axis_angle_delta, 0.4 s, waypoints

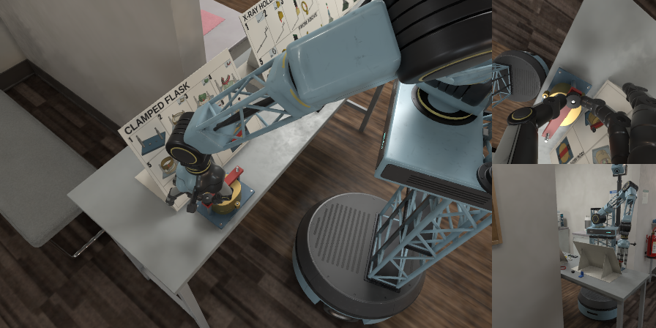R 561 371 113, 2 -7 -100, 99 17 0, 21, tips 0 -25 176, 30 94 176, 0 20 177, -30 95 176. Base. Camera 303 749 924, 20 -53 -83, -93 -36 0

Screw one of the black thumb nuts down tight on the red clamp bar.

position: 0.0 -0.1 0.2; rotation: -0.02 -0.08 -1.00 25.4; gripper: 0.7; thumb: 0.0 2.3 -1.0; index: 0.0 0.0 0.0; middle: 0.0 -3.0 -1.3; ring: 0.0 -0.1 0.0
base: 0.0 0.0 0.0
